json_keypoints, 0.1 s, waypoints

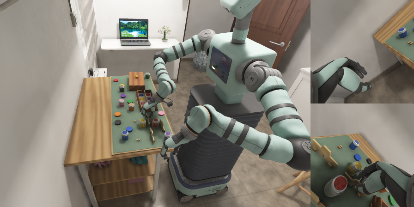R 465 19 53, 0 0 -100, 100 1 0, 8, tips 13 29 105, 20 50 105, 5 49 106. L 443 352 147, 0 0 -100, -98 -20 0, 21, tips 13 -23 105, 20 -56 106, 5 -56 105. Base. Camera 617 729 695, -20 -77 -60, -98 21 6
{"right": {"points": [465.3, 18.5, 172.6, 451.1, 18.6, 52.7, 479.3, 18.8, 52.6], "thumb": [13.1, 28.8, 104.7], "index": [20.4, 49.6, 105.5], "middle": [5.5, 49.5, 105.6]}, "left": {"points": [442.7, 351.9, 266.9, 422.9, 347.6, 146.9, 463.1, 355.8, 147.0], "thumb": [12.9, -22.6, 104.6], "index": [19.9, -56.3, 105.6], "middle": [5.3, -56.3, 105.4]}, "base": [0.0, 0.0, 0.000]}

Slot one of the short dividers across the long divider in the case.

{"right": {"points": [465.0, 18.0, 170.1, 455.0, 18.1, 50.1, 475.0, 18.3, 50.1], "thumb": [13.1, 35.3, 104.7], "index": [20.4, 42.0, 105.6], "middle": [5.5, 42.2, 105.7]}, "left": {"points": [441.9, 352.1, 267.6, 422.9, 347.6, 147.4, 462.7, 355.7, 147.7], "thumb": [12.8, -22.1, 104.2], "index": [19.9, -56.0, 105.6], "middle": [5.3, -55.4, 104.9]}, "base": [0.9, 0.6, -0.001]}
